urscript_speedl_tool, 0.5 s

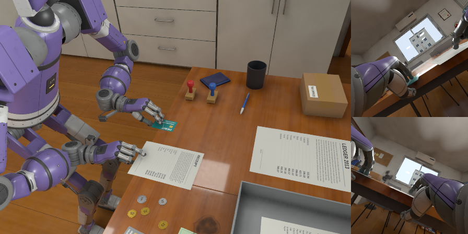R -180 727 638, 83 56 -5, 54 -82 -21, 39, tips 15 9 124, 15 83 126, 6 43 75, -10 40 66. L -122 714 798, 69 69 -24, -65 73 22, 25, tips 15 -26 124, 24 -66 125, 6 -66 125, -10 -40 66. Camera 1465, -5 65 76, 100 7 0

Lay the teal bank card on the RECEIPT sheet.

speedl(in_tool([0.002, 0.017, 0.001, -0.01, 0.01, 0.11]), a=5) # right
rq_move(184) # right
set_thumb([0.000, 0.016, 0.000]) # right
set_index([0.000, -0.013, 0.000]) # right
set_middle([0.000, 0.000, 0.000]) # right
set_ring([0.000, 0.000, 0.000]) # right
speedl(in_tool([0.000, -0.011, -0.002, 0.00, 0.00, 0.00]), a=5) # left
rq_move(234) # left
set_thumb([0.000, -0.012, 0.000]) # left
set_index([0.000, 0.016, 0.000]) # left
set_middle([0.000, 0.016, 0.000]) # left
set_ring([0.000, 0.000, 0.000]) # left
